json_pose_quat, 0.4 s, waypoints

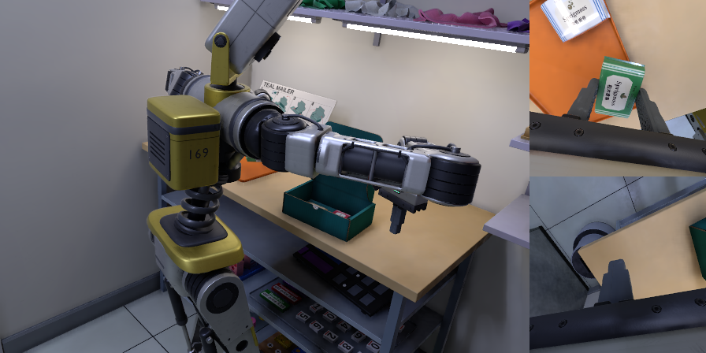R 390 -261 132, 0 0 -100, 0 100 0, 0. L 402 412 87, 0 0 -100, -45 -89 0, 51. Base. Camera -428 -861 660, 52 76 -40, 84 -54 8
{"right": {"position": [0.390, -0.261, 0.132], "rotation": [0.002, -0.002, 1.000, -0.001], "gripper": 0.000}, "left": {"position": [0.402, 0.412, 0.087], "rotation": [0.002, -0.973, 0.231, -0.002], "gripper": 0.051}, "base": [0.000, 0.000, 0.000]}

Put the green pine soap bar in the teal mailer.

{"left": {"position": [0.364, 0.256, 0.108], "rotation": [-0.002, -0.926, 0.378, -0.001], "gripper": 0.046}}
